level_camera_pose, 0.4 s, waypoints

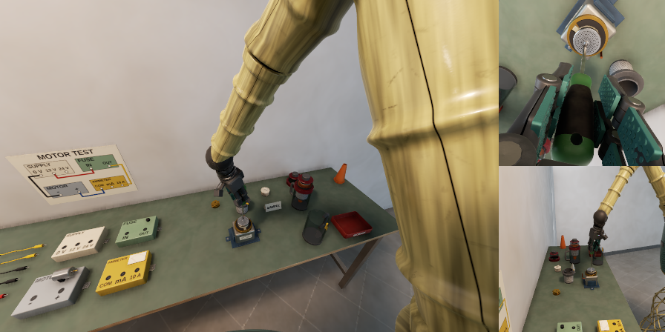R -42 485 499, 22 95 21, -65 -1 76, 31. Base. Camera 1618, 0 55 83, 100 0 0
R490621375522595521435499576031 B500500500

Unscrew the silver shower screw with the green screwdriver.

R490624375520595523427498569000
